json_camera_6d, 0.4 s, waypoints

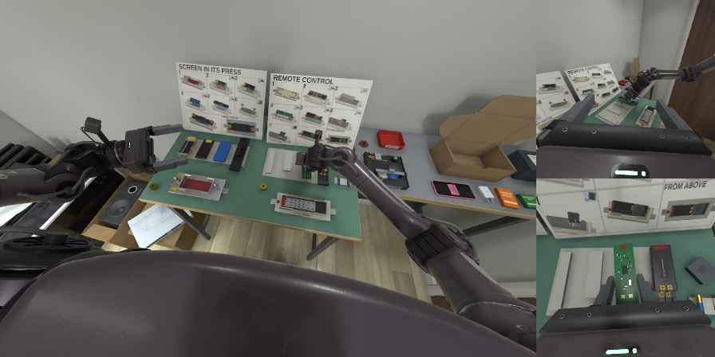R 165 -75 761, 6 -6 100, 99 9 -5, 39. L -233 -92 473, 94 -23 23, 32 81 -48, 110. Base. Camera 663, 0 -54 -84
{"right": {"position": [0.165, -0.075, 0.761], "rotation": [0.084, -0.994, -0.063, 0.995, 0.087, -0.052], "gripper": 0.039}, "left": {"position": [-0.233, -0.092, 0.473], "rotation": [0.077, -0.530, -0.844, 0.322, 0.815, -0.482], "gripper": 0.110}, "base": [0.000, 0.000, 0.000]}

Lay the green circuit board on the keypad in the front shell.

{"right": {"position": [0.157, -0.040, 0.730], "rotation": [-0.251, -0.965, -0.081, 0.951, -0.261, 0.166], "gripper": 0.035}, "left": {"position": [-0.232, -0.092, 0.473], "rotation": [0.078, -0.529, -0.845, 0.322, 0.816, -0.481], "gripper": 0.110}, "base": [0.000, 0.000, 0.000]}
